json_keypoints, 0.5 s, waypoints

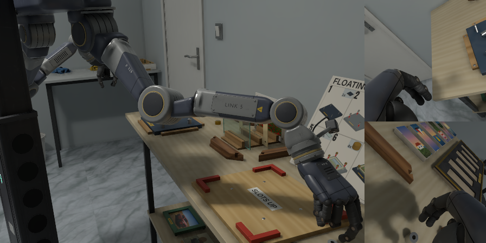R 204 -849 54, 0 1 -100, -21 -98 -1, 39, tips 15 20 124, 24 74 126, 7 74 125, -10 40 66, -22 40 59. L 424 356 174, 0 0 -100, -100 1 0, 39, tips 15 -20 125, 23 -74 126, 7 -74 125, -10 -40 66, -21 -39 59. Base. Camera -408 -1115 463, 63 72 -28, 74 -67 -5
{"right": {"points": [203.5, -850.0, 173.6, 210.2, -819.9, 53.8, 197.5, -877.9, 53.3], "thumb": [14.8, 19.6, 124.5], "index": [23.7, 73.9, 125.9], "middle": [6.9, 74.0, 125.2], "ring": [-9.9, 40.1, 65.8], "little": [-21.6, 39.6, 59.1]}, "left": {"points": [424.7, 356.8, 294.0, 394.4, 356.4, 174.1, 453.9, 356.0, 173.9], "thumb": [14.6, -19.5, 124.6], "index": [23.4, -73.7, 125.8], "middle": [6.6, -74.3, 125.3], "ring": [-10.2, -40.2, 66.1], "little": [-21.2, -39.5, 59.3]}, "base": [0.0, 0.0, 0.000]}

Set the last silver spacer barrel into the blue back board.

{"right": {"points": [204.5, -851.2, 169.4, 211.2, -822.2, 49.3, 197.3, -880.6, 49.5], "thumb": [14.7, 19.7, 124.5], "index": [23.7, 74.0, 125.9], "ring": [-9.9, 40.0, 65.8], "little": [-21.5, 39.6, 58.5]}, "left": {"points": [424.6, 357.4, 293.9, 394.3, 357.0, 174.0, 453.7, 356.5, 173.7], "thumb": [14.7, -19.6, 124.6], "middle": [6.7, -74.2, 125.3], "ring": [-10.2, -40.2, 65.8], "little": [-20.9, -39.5, 59.3]}}
